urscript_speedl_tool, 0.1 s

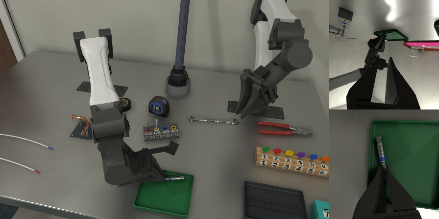R -4 603 434, 46 89 4, 5 2 -100, 8. L 219 485 565, -73 56 -39, 48 2 -88, 18. Camera 621, 0 64 77, 100 0 0

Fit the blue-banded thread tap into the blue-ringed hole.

speedl(in_tool([0.002, -0.030, -0.027, 0.07, -0.23, -0.10]), a=5) # right
rq_move(255) # right
speedl(in_tool([0.000, 0.000, 0.000, 0.00, 0.00, 0.00]), a=5) # left
rq_move(195) # left
